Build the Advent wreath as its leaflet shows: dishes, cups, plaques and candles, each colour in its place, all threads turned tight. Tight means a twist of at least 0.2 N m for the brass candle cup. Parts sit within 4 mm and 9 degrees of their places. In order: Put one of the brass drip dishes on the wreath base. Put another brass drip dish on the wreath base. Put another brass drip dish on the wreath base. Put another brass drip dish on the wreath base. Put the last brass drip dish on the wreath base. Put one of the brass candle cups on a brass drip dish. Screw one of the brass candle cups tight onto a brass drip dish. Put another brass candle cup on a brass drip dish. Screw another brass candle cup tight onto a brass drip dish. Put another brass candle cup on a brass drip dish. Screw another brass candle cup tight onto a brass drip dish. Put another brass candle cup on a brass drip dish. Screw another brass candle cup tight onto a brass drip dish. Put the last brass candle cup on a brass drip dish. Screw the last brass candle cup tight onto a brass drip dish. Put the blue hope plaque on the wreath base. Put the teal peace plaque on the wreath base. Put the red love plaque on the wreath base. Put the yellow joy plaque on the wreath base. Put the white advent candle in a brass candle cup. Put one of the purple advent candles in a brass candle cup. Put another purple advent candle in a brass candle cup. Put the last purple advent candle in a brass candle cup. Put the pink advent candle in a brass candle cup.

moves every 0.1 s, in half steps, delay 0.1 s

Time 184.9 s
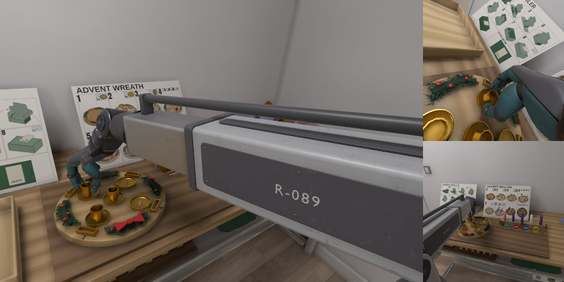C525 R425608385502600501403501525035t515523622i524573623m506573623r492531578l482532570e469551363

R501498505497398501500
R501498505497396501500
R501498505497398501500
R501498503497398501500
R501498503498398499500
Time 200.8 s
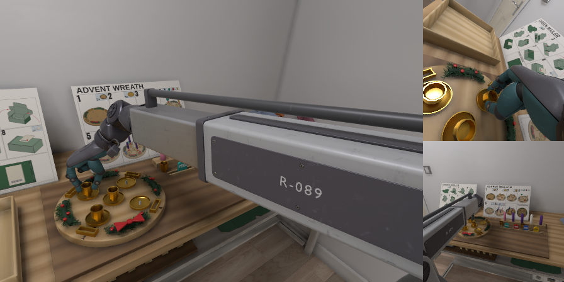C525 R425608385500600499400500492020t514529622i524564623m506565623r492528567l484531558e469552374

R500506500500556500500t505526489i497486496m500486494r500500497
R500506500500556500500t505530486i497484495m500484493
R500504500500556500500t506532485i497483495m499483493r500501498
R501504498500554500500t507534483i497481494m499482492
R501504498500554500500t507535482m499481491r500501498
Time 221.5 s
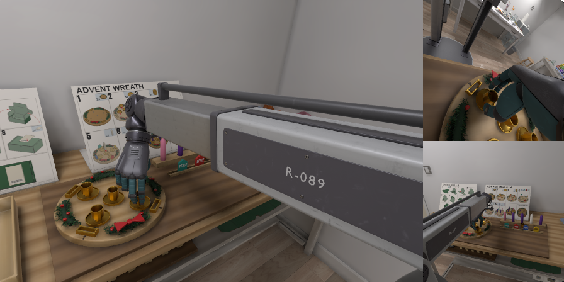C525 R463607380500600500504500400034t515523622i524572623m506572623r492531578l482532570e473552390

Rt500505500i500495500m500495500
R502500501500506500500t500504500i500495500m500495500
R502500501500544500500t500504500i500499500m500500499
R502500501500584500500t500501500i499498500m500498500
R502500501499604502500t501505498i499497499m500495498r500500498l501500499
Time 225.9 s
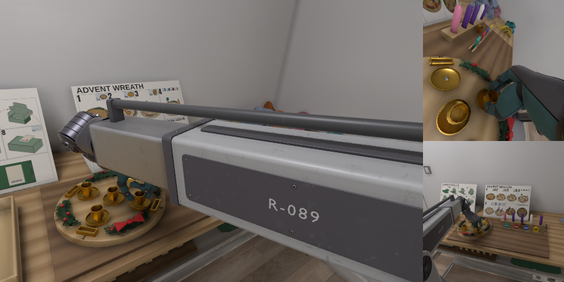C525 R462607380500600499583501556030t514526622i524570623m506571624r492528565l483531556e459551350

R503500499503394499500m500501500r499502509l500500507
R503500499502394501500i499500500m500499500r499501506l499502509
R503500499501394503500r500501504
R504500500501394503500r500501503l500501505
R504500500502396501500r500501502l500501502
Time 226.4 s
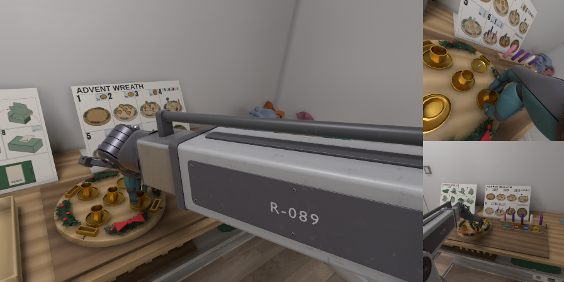C525 R462607380501600499498501600035t514523622i524573623m506573623r492529575l482532568e482550338

R503500502502400501500r500501502l501501502
R504498505501408503500r500501502
R504498505501412503500
R504498505501412503500l500500501
R502500504499408502500
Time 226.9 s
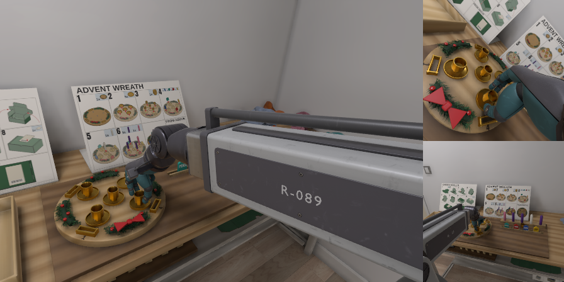C525 R462607380501600501421501562035t514523622i523573623m506573623r492531578l482532570e501550346

R502500504497402501500
R501500505497398501500
R500498504499394502500
R500500504497392501500
R500500504497394501500
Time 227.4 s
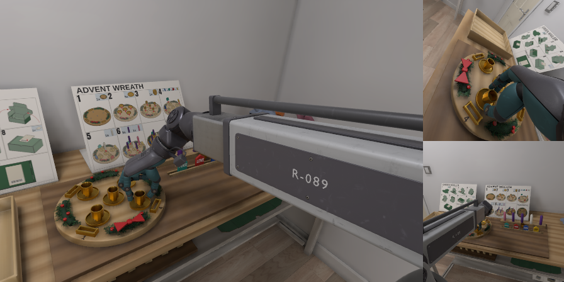C525 R463607380500600502404501472035t514523622i523573623m506573623r492531578l482532570e503551368

R500498504498392499500
R501498503497392498500
R501500503497394498500
R500500504498394499500
R498500503499406497500
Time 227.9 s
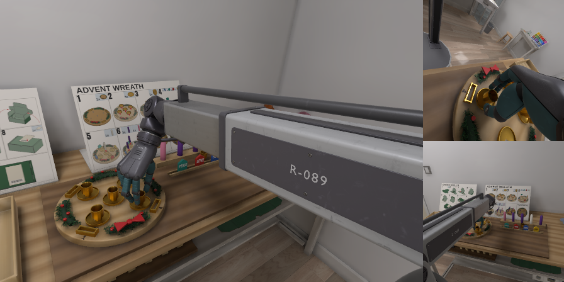C525 R463607380499600501471501404035t514523622i523573623m506573623r492531578l482532570e485551388

R499498502498446496500
hold
R501498503498498499500
hold
R502500501
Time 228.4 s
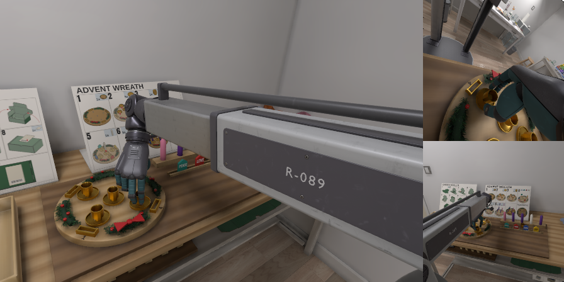C525 R462607381500600500505500400035t514523622i523573623m506573623r492531578l482532570e473552390

R502500501
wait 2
Rt501502500i500493500m500498500
R502500501t501505500i500491500m500494500
Ri500491499m500491500
R502500501500508500500t500504500i500496499m500495500
R502500501500544500500t500504500m500501500
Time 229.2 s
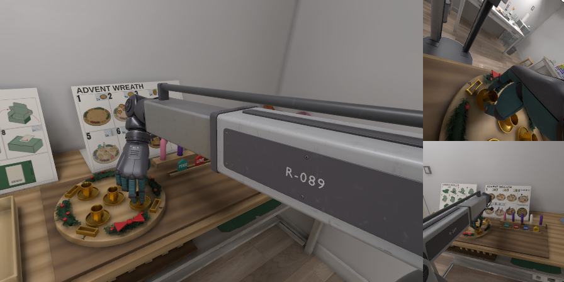C525 R462607380500600500504500400026t515527622i524567623m506568623r492531578l482532570e473552390

R502500501500584500500t500501500
R502500501499604502500t501503499i499496500m500495499r500500499
R502500501499608502500t501508497i499493499m500492498r500499496l501500497
R502500501499608502500t502511496i499491498m500491497l502499496
R502500501501610503500r500499496
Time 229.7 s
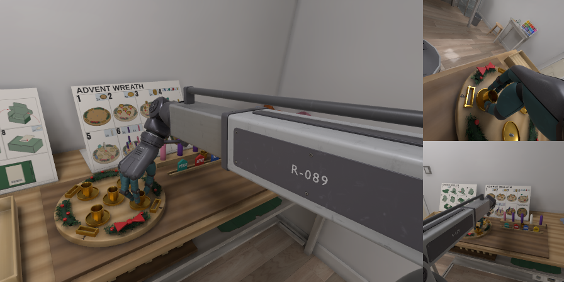C525 R463607380501600500438500422023t515528622i524566623m506567623r492531578l482532570e490551385

R502500501502608501500m500493498r500499496l502499496
R502498501502608501500r500499496l501499496
R500500500502608501500r500499496l501499496
R500500500502606501500r500499496l501499496
R500498500502600501500r500499496l501500497
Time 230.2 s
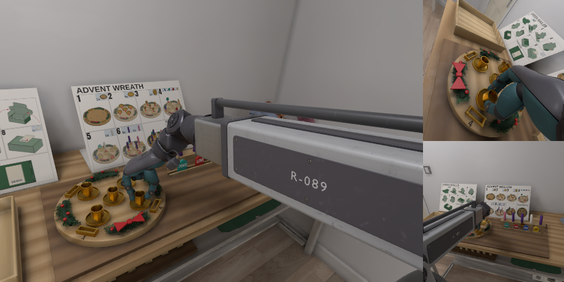C525 R462608380501600499401501512022t515529621i525565623m506566623r492529572l484530563e504551361

R500500500502592501500r500499496
R500500500502590501500r500499496l500500498
R500500500500590500500
R498500499500592500500r500500496l500501499
R497500501501598498500
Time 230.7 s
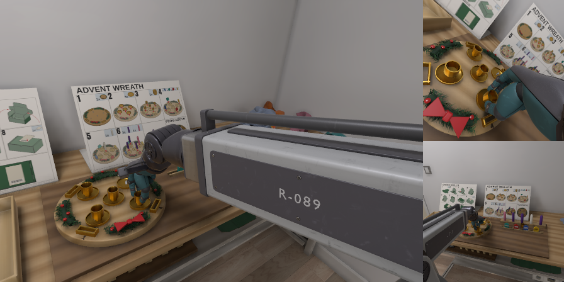C525 R462608380500600499446501584022t515529621i525565623m506567623r492528567l484530558e498550342

R499500502501606498500
R499500502501610498500
R499500502499608497500
R498500503499608497500t503510497r499501498l500500499
R498500503499608497500
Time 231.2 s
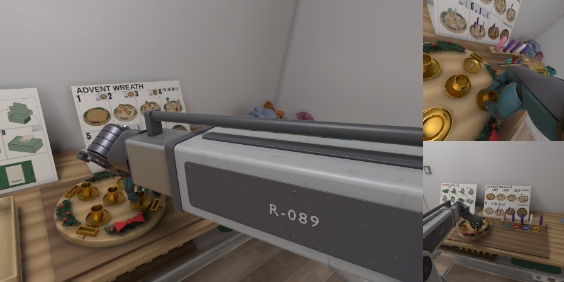C525 R462607380499600500539501592022t515529621i525565623m506567623r492528565l483531557e475551339

R499500502497606498500
R501500503497606498500
R500500504497608498500
R500500504497596498500
R499500502498554499500
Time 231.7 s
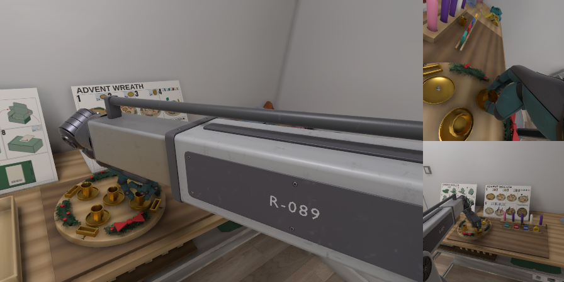C525 R462608380499600501599501516022t516529621i525565623m506567623r492529564l483531556e455552357

R499498502
hold
hold
R499500502498498499500t502507498i498495499m500495498r500500499
R499500502498496499500t500502500i500499500m500499500r500500499
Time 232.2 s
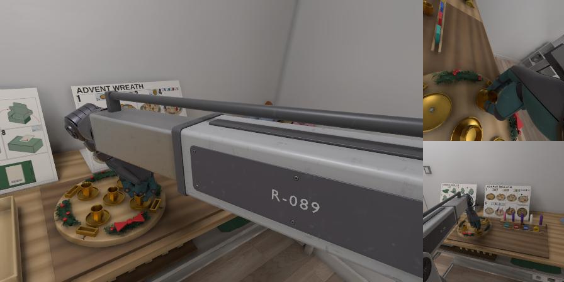C525 R462608380500600501600500492022t516529621i525565623m506567623r492529564l483531556e453552364

R499500502497492501500t500499500i500501500m500501500r499500500
R499500502499484502500r499500500
R499500502500450500500t500499500i500501500m500501500r500501500
R500500500500414500500t500498500m500501500r501500500
R500500500502398501500t500496500i500503500m500503500
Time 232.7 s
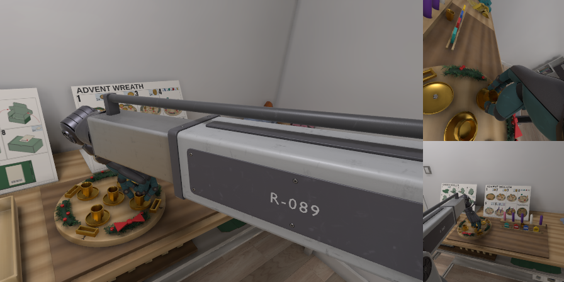C525 R462608380500600499598500520026t515527621i525568623m506570624r492529565l483531556e454552359

R501500498503394499500i500504499m500504499
R503498499503392499500t500498500i500503500m500503500
R503498499502394501500i500502500m500502500r499500502l500500502
R503500499502394501500t500499500i499501500r499501507l500499505
R503500499502392501500m500499499r499501505l500500506
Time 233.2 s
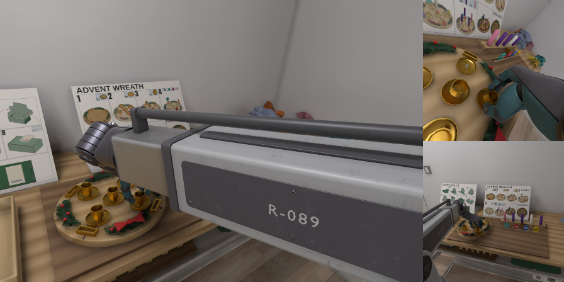C525 R462608380500600499537501593033t515524621i525572623m506573623r492529566l483531557e472551340

R504500500502394501500l500501510
R503500502502394501500r500501503
R503498502501402503500r500501503
R505498503501408503500r500501503l500502504
R506500506501412503500r500501503l500501502
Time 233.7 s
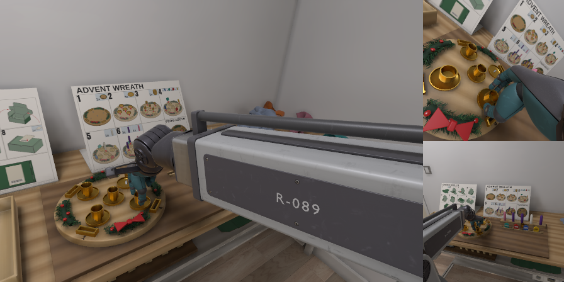C525 R462608379501600499445501584034t515523621i524572623m506572623r491531574l482531567e495550341

R503500507501410503500l500501502
R502500504500408500500r500500502l500501502
R502500504500402500500
R501500505497398501500
R500498504497392501500
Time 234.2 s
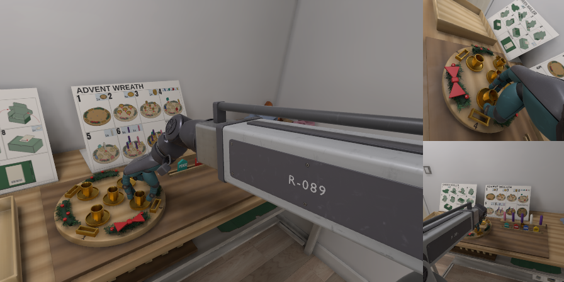C525 R463608380501600501401501512034t515523621i524572623m506572623r492531578l482533570e504551358

R501498503497392501500
R502500504497394501500
R500500504497392501500
R500500504498392499500
R500500504499392497500
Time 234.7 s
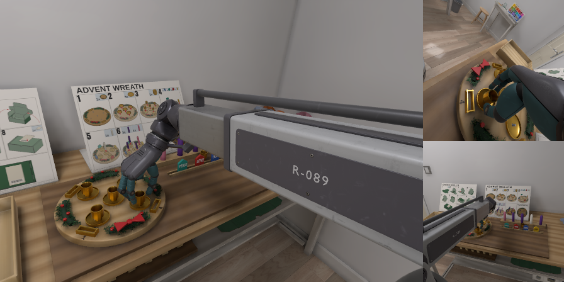C525 R463608380499600501436500423034t515523621i524572623m506572623r492531578l482533570e494551382

R500500504498392496500
R498498503497406498500
R499498502498446499500
hold
hold
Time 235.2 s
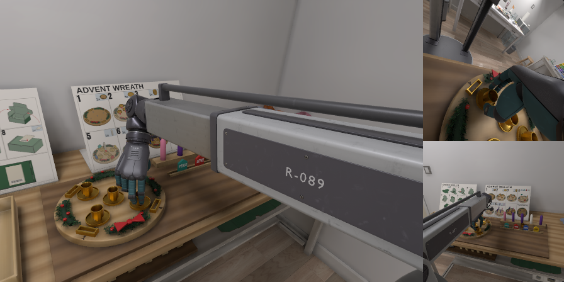C525 R462608380499600500504500400034t515523621i524572623m506572623r492531578l482533570e474552389

hold
R501500503498500499500
hold
hold
hold
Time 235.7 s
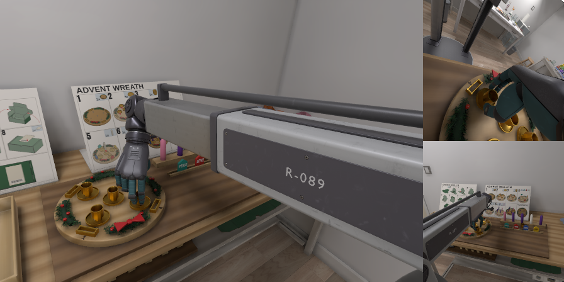C525 R462608381500600500504500400034t515523621i524572623m506572623r492531578l482533570e473552390

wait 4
Rt500502500i500498500m500497500l500500501
R502498501t500506500i500495500m500494500
Rt500509500i500492500m500491500
R500500500500508500500t500503500i500496500m500496500
R502500501500544500500t500498500i500498500m500502500
R502500501500584500500t500503499i499500500m500498499r500500499
R502500501499604502500t501508498i499497499m500495498r500499496l501499497
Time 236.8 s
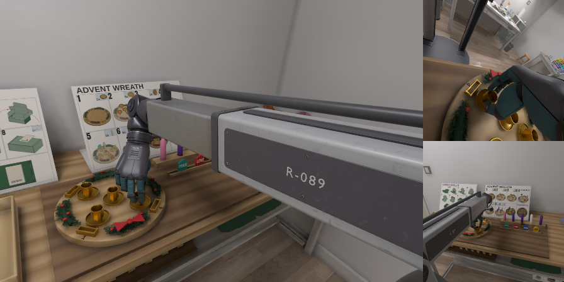C525 R462607380500600500490500400025t515527622i524567623m506568623r492531578l482533570e476552389

R502500501499608502500t501511497i499495499m500492498l502499496
R502500501499606502500i499494499r500499496
R502500501502606501500t501510497r500499496l502500496
R500500500502608501500r500499496l501499496
R500500500501610503500r500499496l501499496
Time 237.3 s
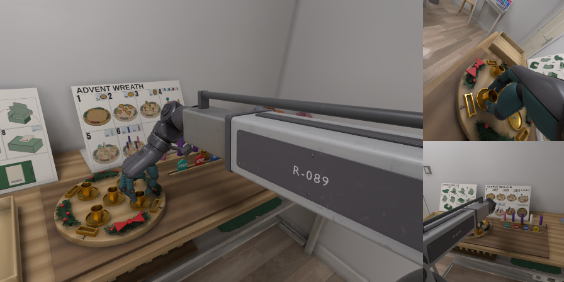C525 R462608380501600500412501452022t515529621i524567623m507567623r492530574l483532566e498551377

R500500500501608503500r500499496l501499496
R500500500502606501500r500499496l501500496
R500500500502602501500t502510497r500499496
R498500499502592501500r500499496l500500498
R498500499500590500500
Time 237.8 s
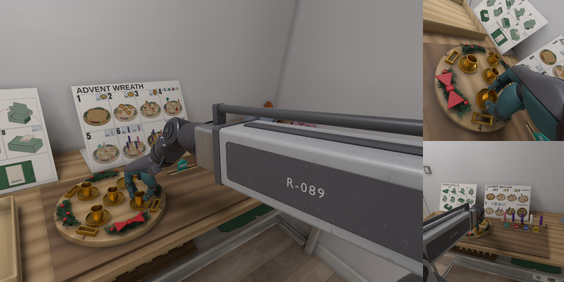C525 R462608380500600499412501548022t515529621i524566623m507567623r492529568l484531559e504551352

R497500501501588498500r500500497l500500499
R497500501501592498500
R497500501501600498500
R496500502501604498500r500501497
R498500503501608498500
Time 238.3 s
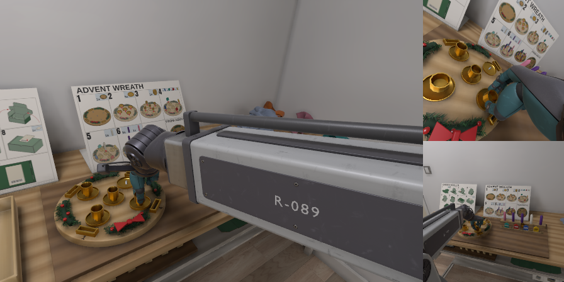C525 R462608380499600498479501598022t514530621i524566623m507568623r492528566l483531557e490550339

R498500503501608498500
R498502503499608497500
R498502503499610497500
R498500503497608498500
R500500504497608498500
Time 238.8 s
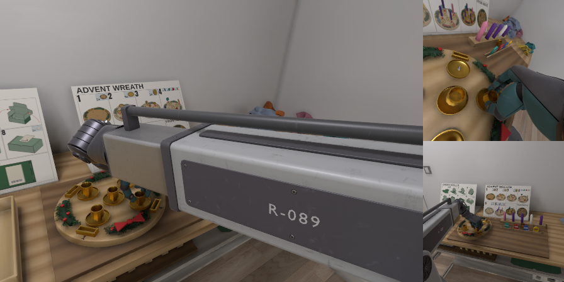C525 R462608380499600501572500570022t514529621i524566623m507567623r492529564l483531557e465551344

R500500504497608498500
R500500504497594498500
R501500503497556498500
R499500502498518499500
Rt504509498m499493498
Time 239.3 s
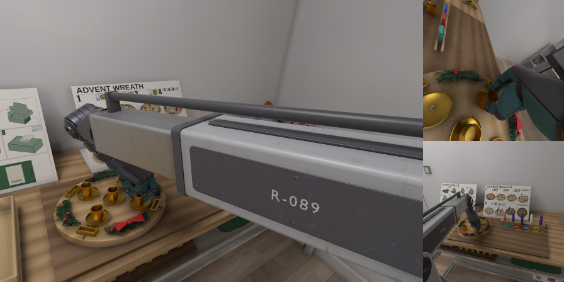C525 R462608380500600500600500494022t514530621i524567623m507567623r492529564l483531557e453552363

Rt503506499i499496499m499494498
Rt502504499i500497499m500496499
R501500503500498500500t500501500i500499500m501499500r500500499
R501500503500494500500t499500500i500500501m501501500r500499500
R501500503500492500500t499499500i500501500r499500500
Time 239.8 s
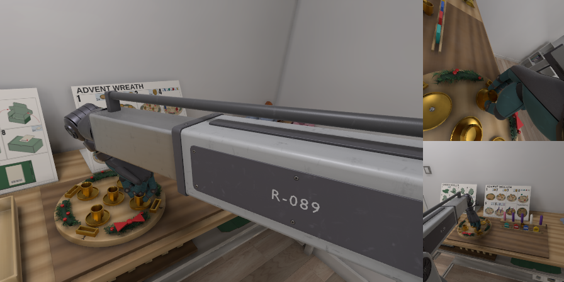C525 R462608380500600500600500493023t515529622i524567623m506568623r492529564l483531557e453552364

R501500503500480500500i500501500m500501500r500500499
R501500503500442500500t500499500m500501500r500500499
R501500503500408500500t500496500i500504500m500504500
R503500499500394500500m500504499
R501500498500392500500i500503499r500500501l500500501
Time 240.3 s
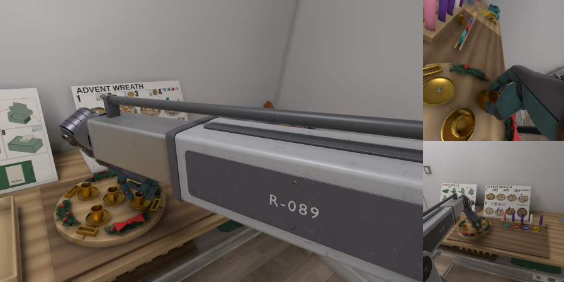C525 R462608381500600500594500533028t515527622i524569624m507571624r493528565l483531557e457552354

R503500499502394501500t500498500m500501500r500500504l500499505
R503500499502394501500m500499500r499502509l500500508
R503498499502394501500l500500506
R503498502502392501500t500499500r499501505l499502508
R503500502503394502500r500501503
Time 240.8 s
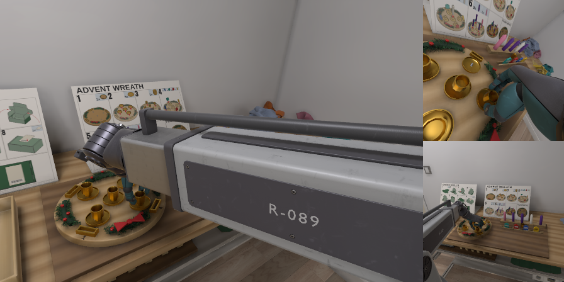C525 R462608380501600499523501597034t515524622i524572623m507573623r492530572l483530563e478551339

R505500503502396504500r500501503l500502505
R505500503501402503500r500501503
R505498503502410501500l500501502
R502498504501412503500
R501500505499410502500l500500501
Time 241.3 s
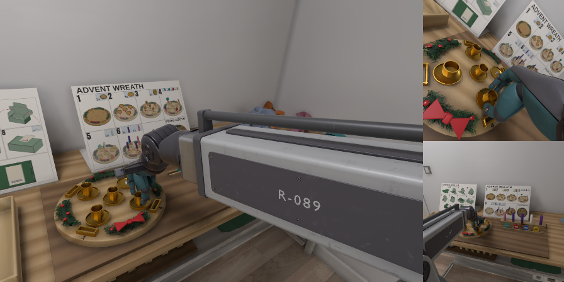C525 R462608380501600500436501577034t515523622i524572623m507573623r492531578l482532570e499550344

R501500505499408502500
R501500505499400502500
R501498505499396502500
R501498505499394502500
R501500503497412501500
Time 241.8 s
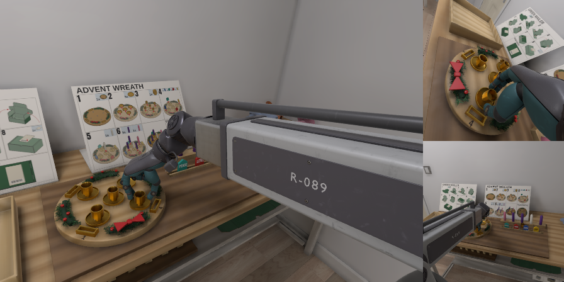C525 R463608380501600501400501498034t515523622i524572623m507573623r492531578l482532570e504551365

R501500503497452501500
hold
hold
hold
hold
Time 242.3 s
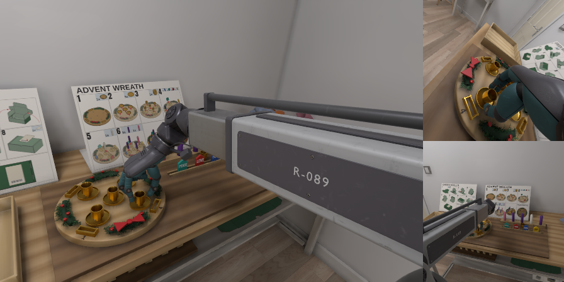C525 R463608381500600500409500459034t515523622i524572623m507573623r492531578l482532570e500551375

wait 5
R500500500t500503500i500498500m500497500
R499500497t500506500i500495500m500493500
Rt500509500i500492500m500490500
Rt500504500i500492500m500495500
Rt500499500i500498500m500501499
Rt502514495i499495498m499492496r500500498l501500499
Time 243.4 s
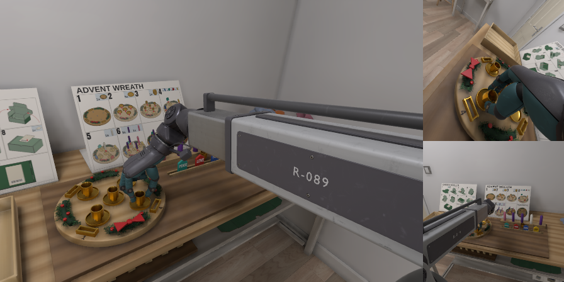C525 R462608380500600500409500459024t515528622i524567623m507567624r492531578l482532570e500551375

Rt504529487i497488496m499484493r500499496l501499496
Rt504530487i497485496m499483494l502499496
Rt503526489i498487497m499485494r500499496l502499496
Rr500499496l502500496
R501500503500504500500r500499496l501499496
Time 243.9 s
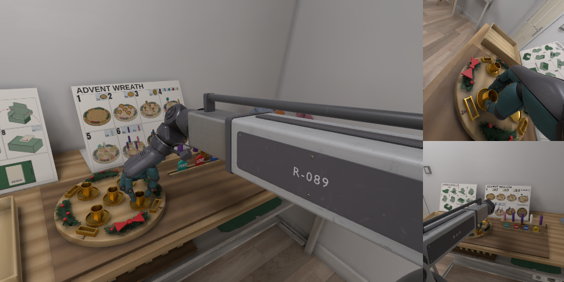C525 R462608380500600500409500459021t515530621i524566623m506566622r492530574l483531566e500551375

R501500503500522500500r500499496l501499496
R502502501500544500500r500499496l501499496
R502504501500552500500t503527488i498486496m500485494r500499496
R500504500500554500500t503525489r500499496
R500504500500556500500t503529487i498484496m500483494r500499496l500501499
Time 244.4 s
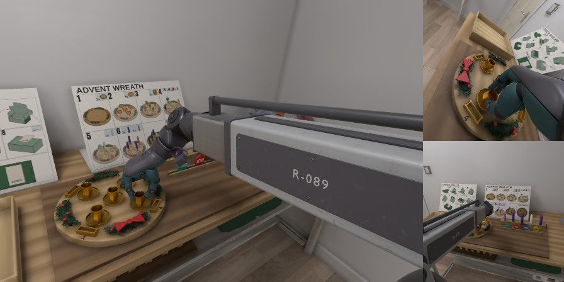C525 R463608380500600500401500484020t515531621i524566623m505566622r492529569l484530560e503551369

R499504502500556500500t504532484i497483495m500482492r500500496l500501499
R501506503500554500500t505536481i497481494m500480491l500501499
R500504500500554500500
R499504502500554500500r500500497
R499504502500554500500t506535481
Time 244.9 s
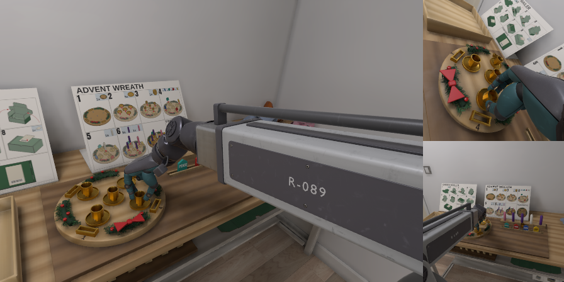C525 R462608380500600500406500535020t513531621i525565623m506566623r492528565l483531557e504551355

R499504502500554500500
R499506502500556500500t507532484i496484495m499482492r499501498
R499506502498556499500t507531485i496486495
R499504502499554497500t507529487i497486496m500483493
R499504502501554498500t507528487i498486496m500484493
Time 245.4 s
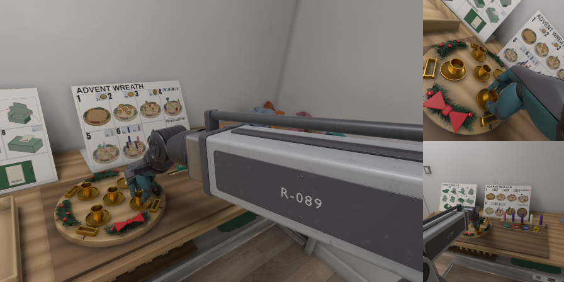C525 R462608380499600499436500577020t512531621i524565622m505566623r492529564l483531557e500551344

R499506502500556500500
R499506502498558499500
R501506503498556499500
R501506503498556499500t511528487m500482492
R501504503499556497500
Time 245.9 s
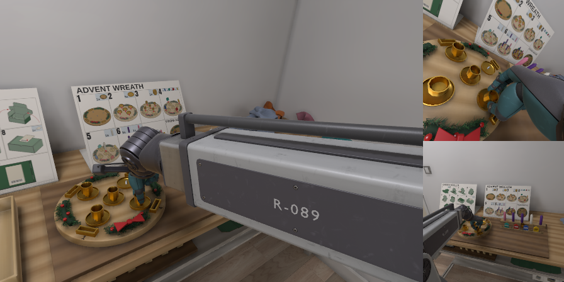C525 R462608380499600500481500598020t509531620i525564622m506567623r492529564l483531557e490551338

R501504503499558497500t514528487m499481492
R501506503498554499500
R502504501498542499500t516528487i496487496m497480492
R502504501498530499500t518529487
R501500503500490500500
